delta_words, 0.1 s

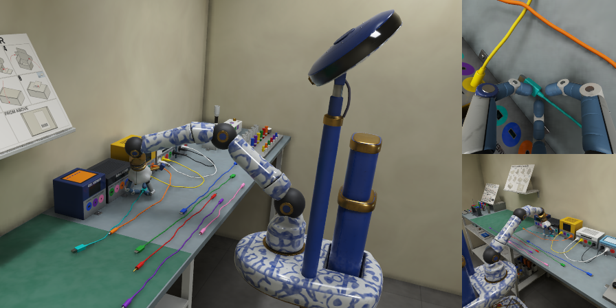R -296 766 1651, 5 90 43, -12 43 -89, 23, tips 0 -20 133, 17 10 133, -17 10 133. Base. Camera 1573, 3 33 94, 100 -8 0

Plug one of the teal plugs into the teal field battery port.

R down 1 close 2t500502500i498499500m502499500 B500500500
